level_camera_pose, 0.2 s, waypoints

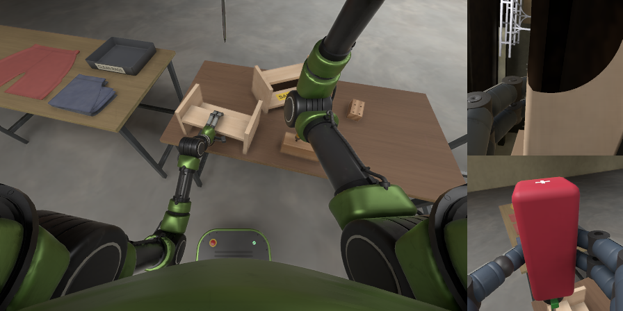R -17 38 388, -80 15 58, 59 -2 81, 35, tips 0 -23 143, 12 29 147, -12 29 147. L -65 587 542, 38 -4 92, 2 100 3, 14, tips 0 21 144, 12 -11 146, -12 -10 146. Base. Head 0 60. Camera 700, 0 87 50, 100 0 0
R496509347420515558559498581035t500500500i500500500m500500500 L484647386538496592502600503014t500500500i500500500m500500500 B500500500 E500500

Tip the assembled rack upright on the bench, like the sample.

R496509347420515558559498581019t500534482i500470489m500468488 L484647386538497592501600502019t500504500i500498499m500498499 E499500
